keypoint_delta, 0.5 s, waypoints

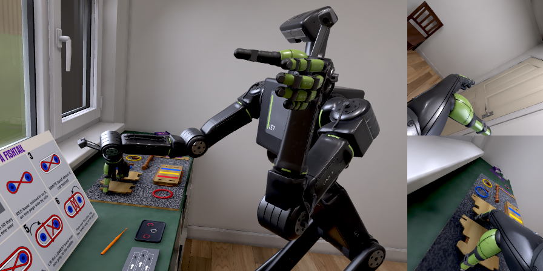R -292 489 1081, -9 100 1, 7 -1 100, 96, tips 15 -9 124, 24 101 126, 6 103 125, -10 40 66, -22 39 59. L 81 -3 446, -91 -6 -41, -40 -13 91, 96, tips 15 12 123, 21 -106 124, 4 -106 125, -13 -107 122, -28 -104 102. Base. Camera 515, 2 24 97, 99 -10 0

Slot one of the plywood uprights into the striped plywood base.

R501500500500500523497501479t500512501i500491500m500488500r500500500l500499500 L500500500500500500501500500 B500500500
